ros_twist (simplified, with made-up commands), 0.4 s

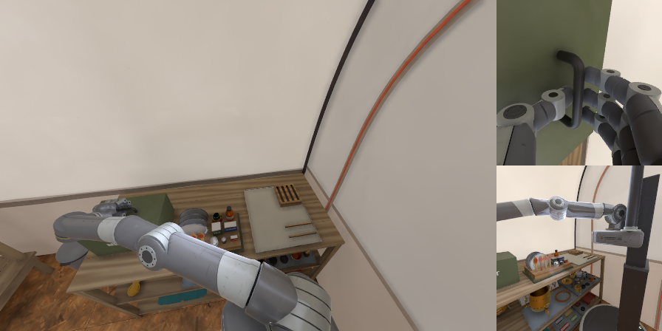R 693 628 226, 74 -8 -67, 67 -7 74, 7, tips 0 -18 176, 30 12 178, 0 12 178, -30 12 178. Base. Camera 23 136 958, 74 -21 -64, -27 -96 0

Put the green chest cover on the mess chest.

twist: {linear: {x: -0.006, y: -0.040, z: 0.191}, angular: {x: 0.00, y: 0.00, z: 0.00}}
gripper: {position: 0.000}
thumb: {thumb_x: 0.000, thumb_y: 0.000, thumb_z: 0.000}
index: {index_x: 0.000, index_y: 0.000, index_z: 0.000}
middle: {middle_x: 0.000, middle_y: 0.000, middle_z: 0.000}
ring: {ring_x: 0.000, ring_y: 0.000, ring_z: 0.000}
cmd_vel: {linear: {x: 0.000, y: 0.000}, angular: {z: 0.000}}
